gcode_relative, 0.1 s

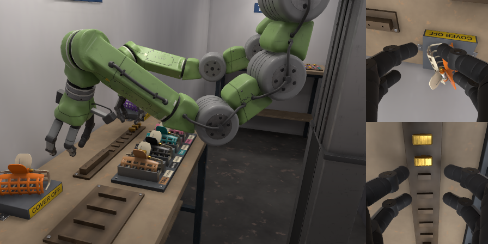R 597 -126 924, 0 0 -100, -100 0 0, 38, tips 18 -27 146, 18 27 147, -18 27 147, -18 -27 146. L 547 332 1020, 35 -16 -92, 0 98 -17, 20, tips 19 18 147, 18 -18 147, -18 -40 147, -18 41 147. Base. Camera 127 899 1333, 23 -91 -35, -96 -26 4

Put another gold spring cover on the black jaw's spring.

T1 G91 G1 X0.0 Y0.0 Z0.0 A0.0 B0.0 C0.0 S38.0
T2 G91 G1 X0.0 Y0.0 Z0.0 A0.0 B0.0 C0.0 S20.2
